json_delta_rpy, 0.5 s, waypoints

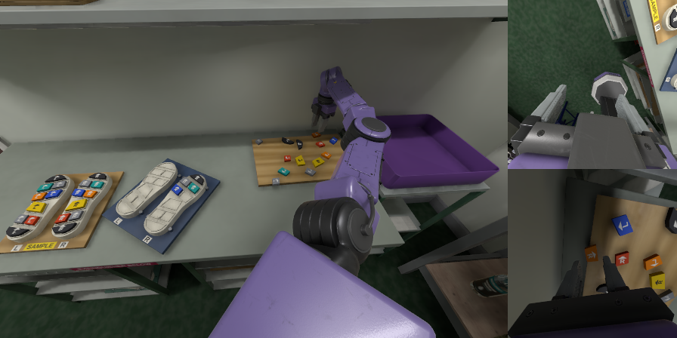R 278 -812 911, 0 1 -100, -87 49 1, 39. L 484 332 1131, 0 0 -100, 0 -100 0, 94. Base. Head -54 48. Camera 96 -64 1417, 39 -54 -75, -81 -59 0

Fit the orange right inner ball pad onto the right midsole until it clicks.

{"right": {"position": {"x": -2.3, "y": -6.2, "z": -36.3}, "rotation": {"roll": -0.5, "pitch": -0.3, "yaw": -1.9}}, "left": {"position": {"x": -0.1, "y": 0.3, "z": -0.1}}}
